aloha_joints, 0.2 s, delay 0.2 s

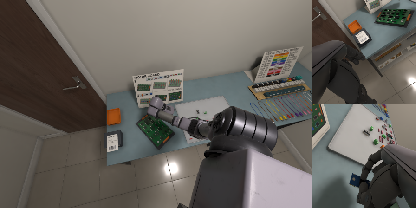R joints 0 18 77 1 -110 150, 276 -477 66, 0 0 -100, -91 -42 0, 0, tips 16 36 108, 22 56 110, 5 44 64, -12 41 57, -27 39 52. L joints 4 47 139 74 -100 -6, 346 279 369, -23 8 -97, -55 81 20, 96, tips 15 12 123, 26 -105 124, 5 -106 125, -16 -106 122, -40 -102 103. Torso joints 659. Base. Head -64 60. Camera 189 -60 935, 22 -45 -87, -90 -44 0
[0.062, 0.818, 2.431, 1.298, -1.745, -0.098, 1.00, 0.015, 0.012, 0.123, 0.026, -0.105, 0.124, 0.005, -0.106, 0.125, -0.016, -0.106, 0.122, -0.040, -0.102, 0.103, 0.001, 0.315, 1.349, 0.010, -1.928, 2.619, 0.00, 0.016, 0.036, 0.108, 0.022, 0.056, 0.110, 0.005, 0.044, 0.064, -0.012, 0.041, 0.057, -0.027, 0.039, 0.052, 0.659, 0.000, 0.000, 0.000, -1.118, 1.049]

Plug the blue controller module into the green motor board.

[0.061, 0.819, 2.431, 1.298, -1.744, -0.097, 1.00, 0.015, 0.012, 0.123, 0.026, -0.105, 0.124, 0.005, -0.106, 0.125, -0.016, -0.106, 0.122, -0.040, -0.102, 0.103, 0.149, 0.058, 1.226, -0.399, -1.837, 2.347, 0.00, 0.017, 0.048, 0.102, 0.021, 0.044, 0.102, 0.005, 0.045, 0.063, -0.012, 0.043, 0.056, -0.027, 0.040, 0.051, 0.659, 0.000, 0.000, 0.000, -1.117, 1.049]
